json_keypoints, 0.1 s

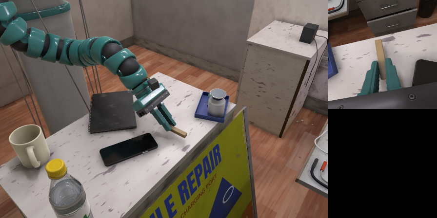R 697 107 838, 66 22 -72, 26 -96 -6, 13. Camera 1159 -260 1363, -63 47 -62, 61 80 -1
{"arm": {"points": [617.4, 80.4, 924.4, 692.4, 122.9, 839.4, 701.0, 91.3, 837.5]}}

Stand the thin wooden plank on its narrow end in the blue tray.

{"arm": {"points": [613.9, 87.6, 935.6, 690.5, 129.8, 852.3, 695.1, 103.5, 847.6]}}
